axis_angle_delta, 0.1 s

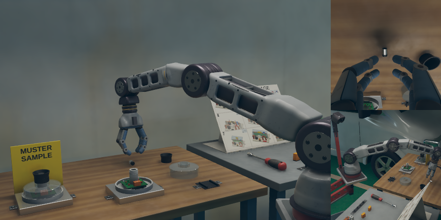R 872 -466 62, -8 12 -99, -86 -51 0, 30, tips 18 -23 146, 18 23 147, -18 23 147, -18 -24 147. Base. Camera 619 946 455, 9 -98 -16, -100 -8 -2

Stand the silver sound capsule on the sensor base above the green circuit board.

position: 0.1 0.0 -0.8; rotation: 0.00 0.00 -1.00 0.5; gripper: 2.8; thumb: 0.0 0.3 0.0; index: 0.0 -0.2 0.0; middle: 0.0 -0.3 0.0; ring: 0.0 0.3 0.0
base: 0.0 0.0 0.0
